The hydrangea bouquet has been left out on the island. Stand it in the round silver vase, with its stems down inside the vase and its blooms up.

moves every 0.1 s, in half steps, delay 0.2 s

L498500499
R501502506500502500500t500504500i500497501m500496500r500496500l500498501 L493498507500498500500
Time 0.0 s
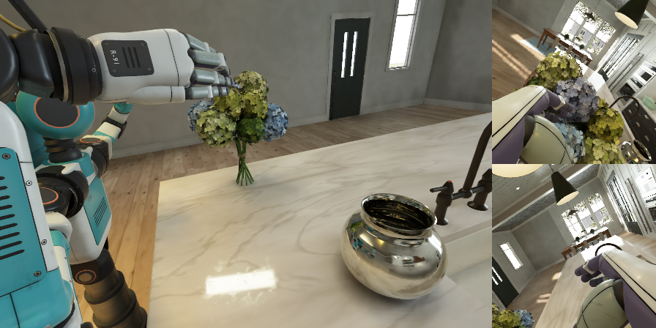C524 R478503338511530595598483494093t515490622i521603619m504605623r487605619l472601598e443575278 L436515478552534422419492442093t515510622i521397619m504395623r487394619l472398598e335556519

R508508517502506501500t500507500i500494502m500493500r500493500l500495503 L487498520500496500500
R512516532501510503500t500510500i500491503m500490500r500490500l500493504 L475500534500492500500
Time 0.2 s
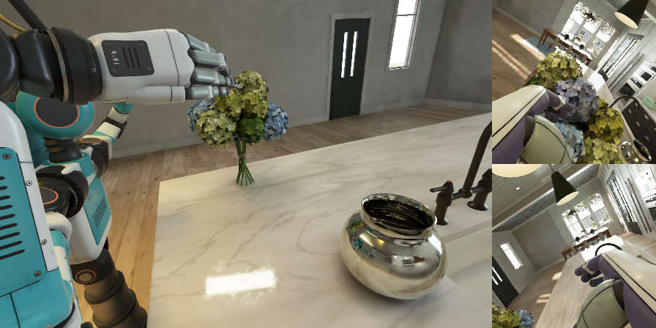C524 R478503338511530595598483494093t515490622i521603619m504605623r487605619l472601598e443575278 L436515478552534422419492442093t515510622i521397619m504395623r487394619l472398598e335556519

R519524544501514503500t500501500i500499500m500499500r500495500l500496502 L466500542500490500500
R524532557502520504500t500511501i500495501m500497500r500495500l501496502 L463500547500488500500
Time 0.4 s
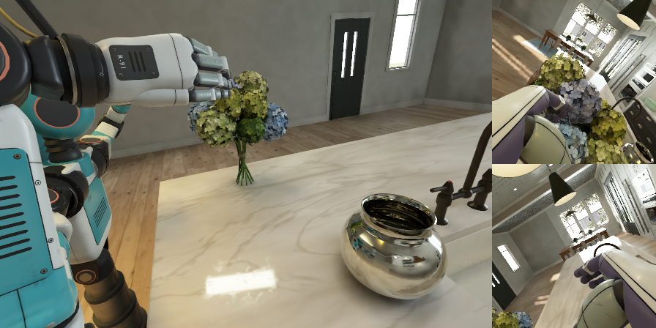C524 R479505341513530595598483491089t515495622i521599620m504600623r488600620l472598600e443575278 L435515481554534423420492441093t515510622i521397619m504395623r487394619l472398598e332555518

R532540570504524505500t500502500i500498500r500500499l500499500e511502512 L465500549500488500500
R535542580504524505500t500503500i500497501m500495500r500498500l500498501e521500519 L466498550500488500500
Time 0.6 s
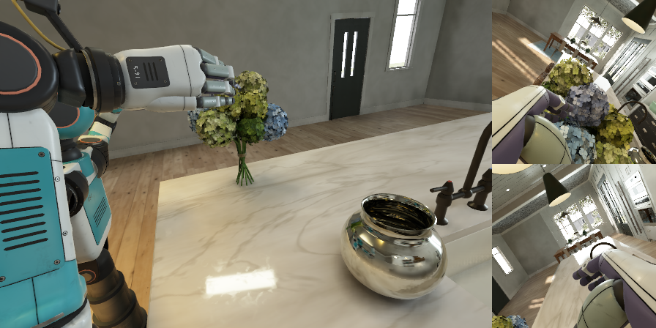C524 R482507346519530594598485485085t515498622i521597621m504598623r488596620l472595602e443576278 L431515486557534425423492437093t515510622i521397619m504395623r487394619l472398598e325553515

R538544583503526507500t500500499i500498501m500496500e533494530 L467498548500490500500
R538546583503528507500r500498500e546494546 L471500539500492500500
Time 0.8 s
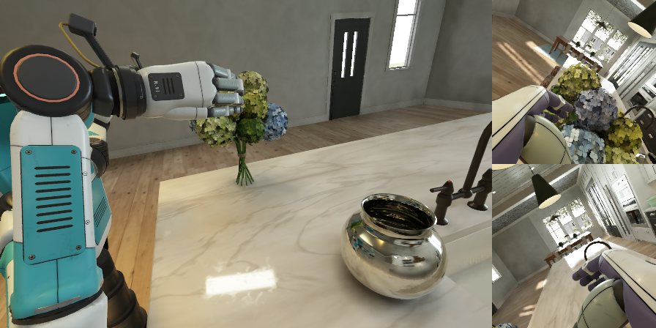C524 R486512354527529592596487476078t515502623i521594622m504596623r488595619l472594602e444576279 L427515491560534428426492434093t515510622i521397619m504395623r487394619l472398598e319552512

R538546583503528507500e557498565 L479500527500492500500
R538546583503528507500 L489500517
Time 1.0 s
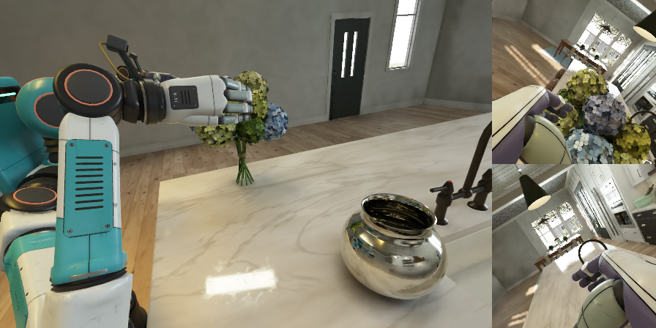C524 R490517363535529589594490466076t515502622i521593622m504593623r488594620l472593603e447576282 L424515496563534430428492431093t515510622i521397619m504395623r487394619l472398598e315552509

R536548582504528505500
R530554583506530506500
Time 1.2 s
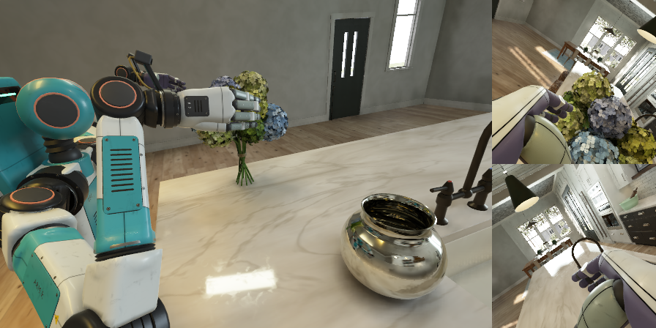C524 R495522372543529585590492457075t515503622i521592622m504593623r488593619l472593603e453575289 L422515499565534432430492429093t515510622i521397619m504395623r487394619l472398598e312552508

R524560582504530508500e541484579
R516564576503526507500e528468555
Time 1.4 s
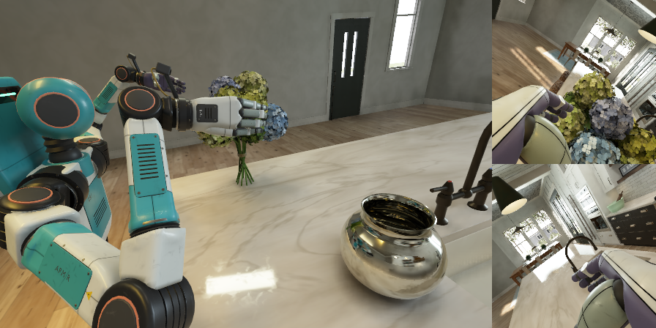C524 R499528381552529581585495447075t515503622i521592622m504593623r488593619l472593603e459575298 L422515500565534432430492429093t515510622i521397619m504395623r487394619l472398598e311552507

R509570569501522506500e521466541
R503580563498512506500e515474532 L499498497
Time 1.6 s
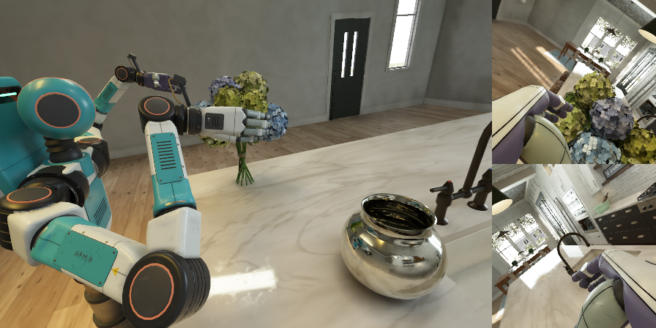C524 R502537392561529574577499437075t515503622i521592622m504593623r488593619l472593603e466573309 L421515500565534432430492429093t515510622i521397619m504395623r487394619l472398598e311552507

R496586555497504505500e509476516 L503500499
R484590545e504478508
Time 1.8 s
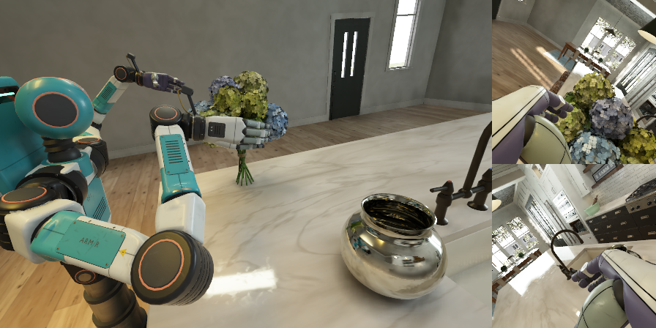C524 R503543398564530571574500433075t515503622i521592622m504593623r488593619l472593603e467571312 L421515499565534432430492429093t515510622i521397619m504395623r487394619l472398598e311552507

R474590538496498502500e505478511
R469590539495498504500e508478527
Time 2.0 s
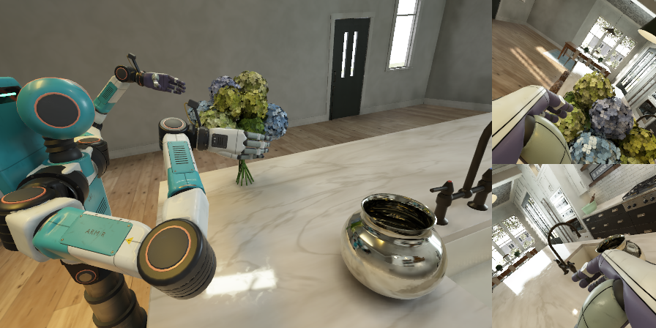C524 R502553403565531570573500432075t515503622i521592622m504593623r488593619l472593603e468568314 L422515500565534432430491429093t515510622i521397619m504395623r487394619l472398598e311552507

R463586545497498505500e512474542 L500500500
R456576555498496503500e516470559 L497500501
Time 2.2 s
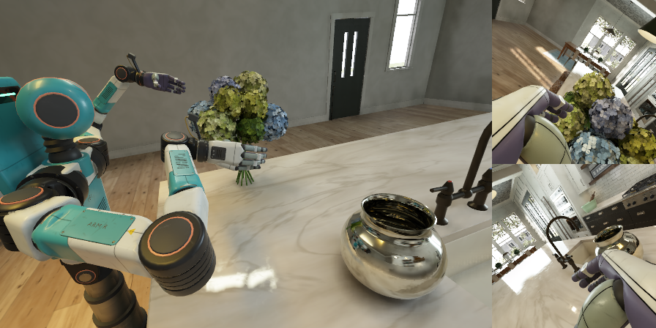C524 R499563407564533570574500432075t515503622i521592622m504593623r488593619l472593603e468566315 L422515499565534432430492429093t515510622i521397619m504395623r487394619l472398598e311552507

R453568562499496502500e516468581
R452558571504494498500e514464589
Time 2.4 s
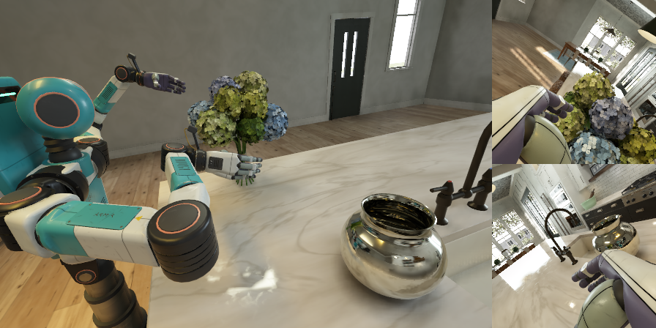C524 R493574414563534570575500433075t515503622i521592622m504593623r488593619l472593603e471562323 L422515499565534432430491429093t515510622i521397619m504395623r487394619l472398598e311552507

R450546577510490492500e506446601 L500500500
R451536580514488490500e495436615
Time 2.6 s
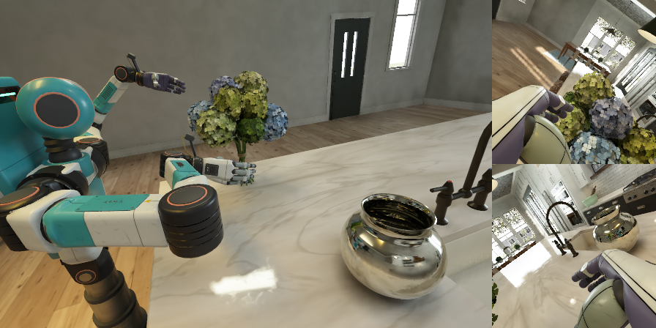C524 R488580422562532572576500435075t515503622i521592622m504593623r488593619l472593603e472558333 L421515499565534432430492429093t515510622i521397619m504395623r487394619l472398598e311552507

R449526582515488488500e487444619
R453518580514488490500e480466612
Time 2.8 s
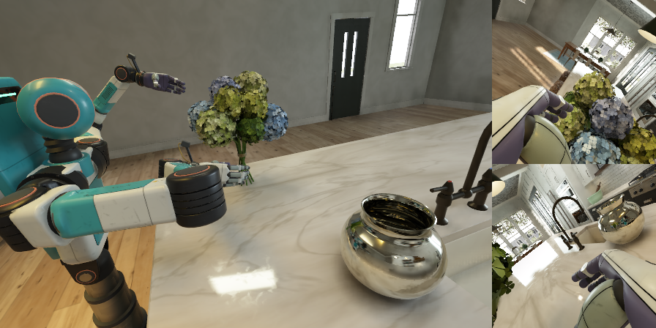C524 R483584431560526576579500438075t515503622i521592622m504593623r488593619l472593603e472551345 L422515499565534432430491429093t515510622i521397619m504395623r487394619l472398598e311552507

R458512573512490493500e477478595 Le503504502
R464506560509492494500e477486576
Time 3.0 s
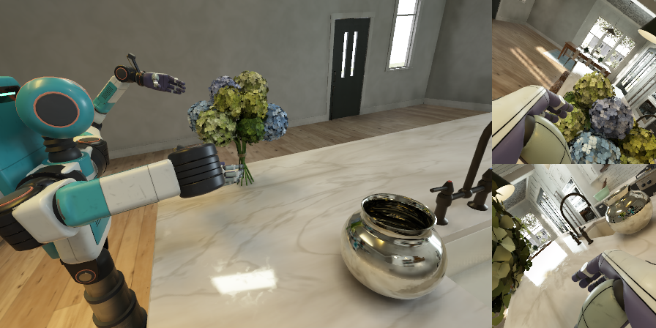C524 R479586438558520579581500441075t515503622i521592622m504593623r488593619l472593603e471548352 L422515500565534432430491429093t515510622i521397619m504395623r487394619l472398598e311552507

R470504547506494494500e478488560 Le503504502
R483500529504496498500e484488538
